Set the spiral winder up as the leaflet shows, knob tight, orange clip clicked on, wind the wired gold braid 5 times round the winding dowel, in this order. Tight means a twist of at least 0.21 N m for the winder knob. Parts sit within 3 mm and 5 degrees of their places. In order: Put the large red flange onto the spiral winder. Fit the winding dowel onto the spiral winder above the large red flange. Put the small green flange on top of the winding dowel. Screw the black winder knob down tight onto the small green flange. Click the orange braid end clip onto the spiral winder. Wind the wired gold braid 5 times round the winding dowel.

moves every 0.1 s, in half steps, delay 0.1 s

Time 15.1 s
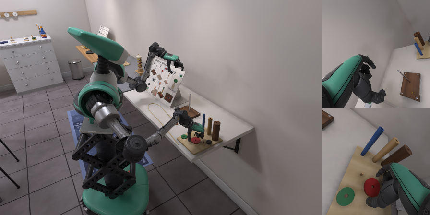C531 R544700494500600500596500528044t515506625i515587626m506544575r490540567l478539560e466651420 L522631589531595495410531532043t515493620i515413621m506457575r490460566l479461560e452667619

R500512500
R500512500
R500512500
R500500500
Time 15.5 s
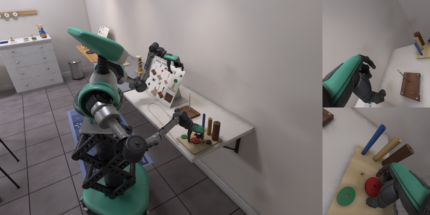C531 R544701494501600500596499528045t515505624i515587626m506544575r490540567l478539560e466651420 L522631590531595495410531532043t515493620i515413621m506457575r490460566l479461560e452667619

hold
R500500500
hold
hold
hold
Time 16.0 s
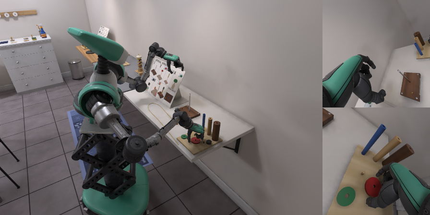C531 R544701494500600500596500528044t515506625i515587626m506544575r490540567l478539560e466651420 L522631590531595495410531532043t515493620i515413621m506457575r490460566l479461560e452667619

hold
Rt500502500i500498500
Rt500504500i500496500
hold
Ri500496500
Rt500504500i500496500
Ri500496500
Ri500495500
Rt500504500i500495500
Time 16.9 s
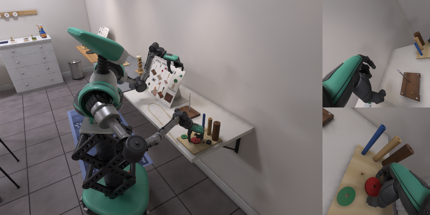C531 R544701494501600500596500528037t515510625i515581626m506544575r490540567l478539560e466651420 L522631590531595495410531532043t515493620i515413621m506457575r490460566l479461560e452667619

Ri500495500
Rt500504500i500495500
Rt500502500i500497500m500500499r500500499
Rt501506499i501493499m500500498r500500498l501501498
Rt501511499i501489498m500500497r500500497
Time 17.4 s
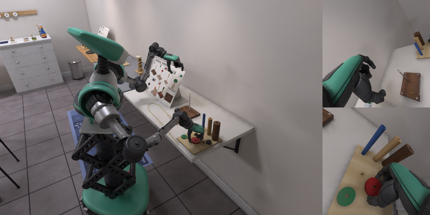C531 R544701494501600500596499528035t515511624i515579626m506544574r490540566l478539560e466651420 L522631590531595495410531532043t515493620i515413621m506457575r490460566l479461560e452667619

Rt501512499i501489498m500500497r500500497l501501497
Rt500513499i501488498m500500497r500500497l501500497
Rm500500497r500500497
Rm500500497r500500497l500500498
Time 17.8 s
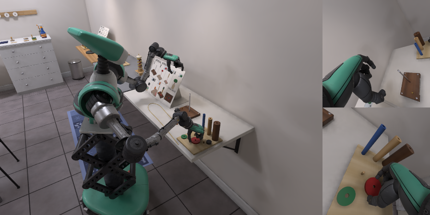C531 R544701494500600500596500528034t515512624i515577625m506544570r490540562l479540556e466651420 L522631590531595495410531532043t515493620i515413621m506457575r490460566l479461560e452667619

Rm500500497r500500497l500500498
hold
R500498500m500500497r500501497l500501498
R500482500
R498462501m500500497l500501498
R499440506m500500497r499501498l500501498
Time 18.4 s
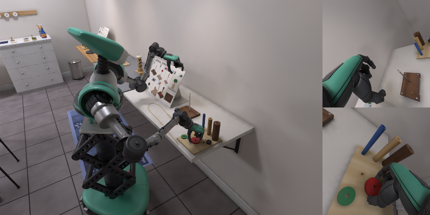C531 R544699494501600500596500528034t515512624i515577625m506544566r490541558l479541553e466650420 L522632589531595495410531532043t515493620i515413621m506457575r490460566l479461560e452667619

R501426512
R501410519
R502400523m500501499r500502499
R501398533e536470524
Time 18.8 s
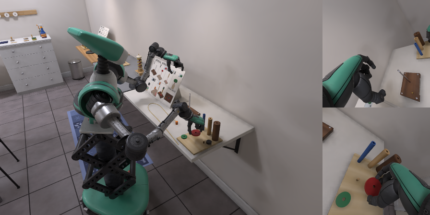C531 R544683496501600500596499528034t515512624i515577625m506544563r490542556l478542551e470646422 L522631589531595495410531532043t515493620i515413621m506457575r490460566l479461560e452667619

R500406546e542470536
R501422565
R502442584
R503466600501500502500
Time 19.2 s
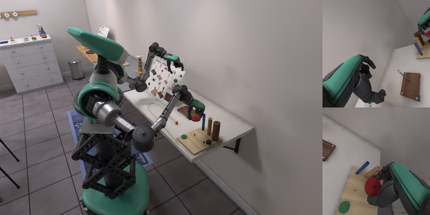C531 R544664507501600500596500528034t515512624i515577625m506545562r490543556l478542551e480641432 L522631589531595495410531532043t515493620i515413621m506457575r490460566l479461560e452667619

R504482607
R502492608
R501494607e531488588
R501496607e525484589
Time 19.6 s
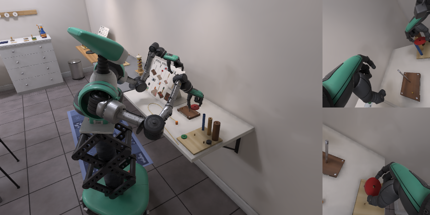C531 R545661530499600500596501528034t515512624i515577625m506545562r490543556l478542551e489640451 L522632590531595495410531532043t515493620i515413621m506457575r490460566l479461560e452667619

R501496607e519484591
R503496603
R502498594
R501498572
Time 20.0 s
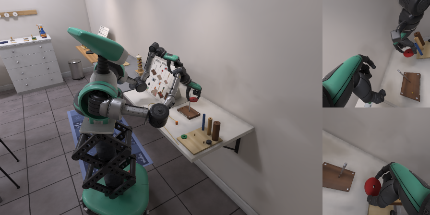C531 R546660551499600500596501528034t515512624i515577625m506545562r490543556l478542551e492636470 L522632590531595495410531532043t515493620i515413621m506457575r490460566l479461560e452667619

R500498553
R500496539
R500498532
R501500519502500499500
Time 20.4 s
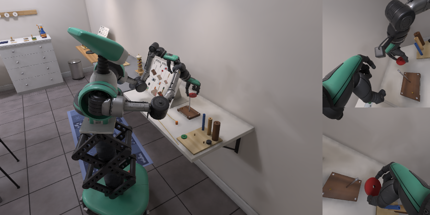C531 R547660562500600500596500528034t515512624i515577625m506545562r490543556l478542551e492635480 L522631590531595495410531532043t515493620i515413621m506457575r490460566l479461560e452667619

hold
R500498500
hold
hold
hold
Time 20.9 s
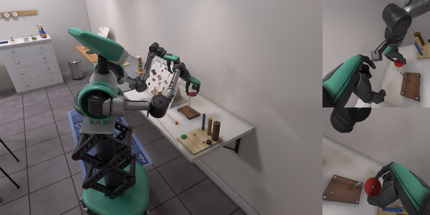C531 R547660564500600500596500528034t515512624i515577625m506545562r490543556l478542551e492635480 L522631589531595495410531532043t515493620i515413621m506457575r490460566l479461560e452667619

R494502512
R490504524498500501500
R487506531
R488506532498500501500e498482526
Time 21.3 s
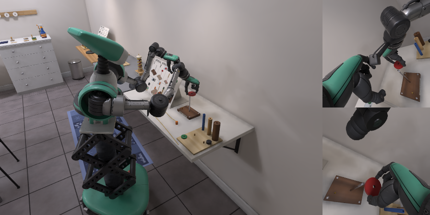C531 R545661568499600500596501528034t515512624i515577625m506545562r490543556l478542551e491634484 L522631589531595495410531532043t515493620i515413621m506457575r490460566l479461560e452667619

R489506530498500501500e498476521
R493502525e496480519
R495500513e498490511
hold
